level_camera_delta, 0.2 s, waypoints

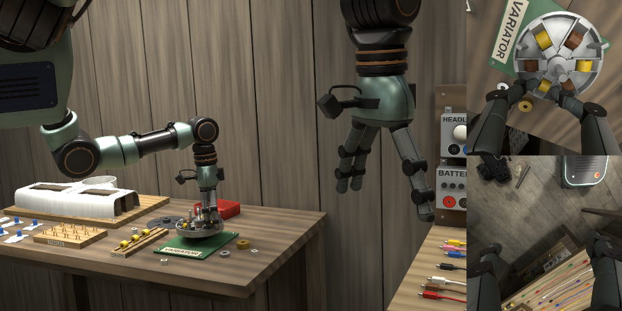R 172 202 670, 0 100 0, -39 0 92, 126, tips 0 -75 146, 12 74 147, -12 74 147. L -84 457 1390, 4 100 -3, 4 2 100, 30, tips 0 18 145, 12 -16 148, -12 -41 146. Base. Camera 1323, -1 21 98, 100 7 0

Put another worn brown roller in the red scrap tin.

R500500500500500500500 L500500500500500500502t500501500i500499499m500500500
